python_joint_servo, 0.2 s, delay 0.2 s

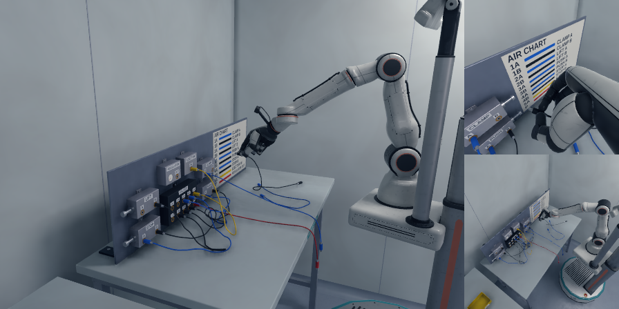R joints -28 8 116 -70 30 129, 667 252 1053, 39 47 -79, 72 -69 -6, 0, tips 25 52 155, 27 77 157, 9 64 89, -14 61 79, -31 59 72. Torso joints 517. Base. Camera -290 1448 1471, 62 -74 -26, -76 -64 1
arm.servo_j([-0.486, 0.139, 2.022, -1.223, 0.518, 2.256])
arm.gripper.move(0.000)
arm.move_thumb(0.025, 0.052, 0.155)
arm.move_index(0.027, 0.077, 0.157)
arm.move_middle(0.009, 0.064, 0.089)
arm.move_ring(-0.014, 0.061, 0.079)
arm.move_little(-0.031, 0.059, 0.072)
torso.move(0.517)
base.move(0.000, 0.000, 0.000)

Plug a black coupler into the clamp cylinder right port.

arm.servo_j([-0.634, 0.356, 1.707, -0.994, 0.960, 2.226])
arm.move_thumb(0.027, 0.069, 0.146)
arm.move_index(0.030, 0.061, 0.146)
arm.move_ring(-0.014, 0.062, 0.078)
arm.move_little(-0.030, 0.059, 0.072)
